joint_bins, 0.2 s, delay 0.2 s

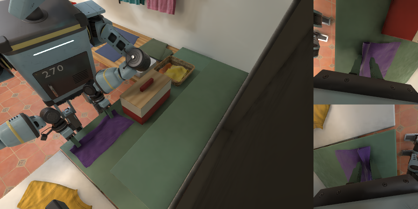R joints 72 47 -106 135 -161 80 3, 314 -162 22, 42 6 -91, -90 -12 -42, 25. L joints 98 7 -132 128 -141 83 56, 280 70 21, 42 5 -91, 90 14 42, 24. Torso joints 487. Base. Camera 872 -122 817, -44 45 -78, 70 71 1

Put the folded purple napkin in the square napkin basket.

129 130 129 133 130 132 128 57 131 128 132 134 132 133 129 56 128 128 128 128
